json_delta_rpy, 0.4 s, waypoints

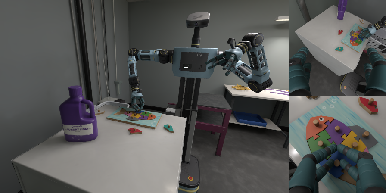R 395 -338 53, 46 38 -81, 71 -70 7, 0, tips 19 -7 130, 19 6 130, -19 11 131, -19 -14 131. L 443 113 382, 34 -69 -64, -85 -52 10, 112, tips 19 66 131, 19 -66 131, -19 -66 131, -19 66 131. Base. Camera 1255 -29 464, -90 -28 -33, -31 95 2

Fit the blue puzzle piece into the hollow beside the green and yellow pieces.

{"right": {"position": {"x": 5.0, "y": 0.7, "z": -6.6}, "rotation": {"roll": 0.3, "pitch": 6.8, "yaw": 0.0}, "thumb": {"thumb_x": 0.0, "thumb_y": 1.0, "thumb_z": 0.0}, "index": {"index_x": 0.0, "index_y": -3.4, "index_z": -1.6}, "middle": {"middle_x": 0.0, "middle_y": -6.1, "middle_z": -2.1}, "ring": {"ring_x": 0.0, "ring_y": 7.0, "ring_z": -2.4}}, "left": {"position": {"x": 0.2, "y": -0.1, "z": -0.1}, "rotation": {"roll": -0.1, "pitch": 0.0, "yaw": 0.0}}, "base": {"forward": 0.0, "left": 0.1, "turn_left": 0.0}}
